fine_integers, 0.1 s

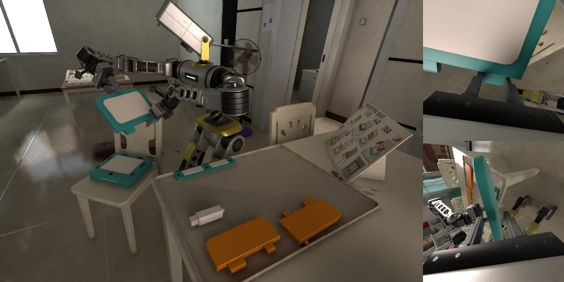R 452 -68 1085, -28 68 -68, 26 -63 -73, 44. L 341 29 966, 27 -65 -71, -92 -38 0, 43. Base. Camera 697 913 1335, -55 -70 -46, -79 61 2
45240,-6776,108534,-22807,-4566,2008,4416,34121,2926,96554,21336,-14278,8858,4345,0,0,0

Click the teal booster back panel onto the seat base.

44956,-6306,108096,-22806,-4556,2003,4416,34123,2931,96636,21306,-14283,8938,3342,0,1,0
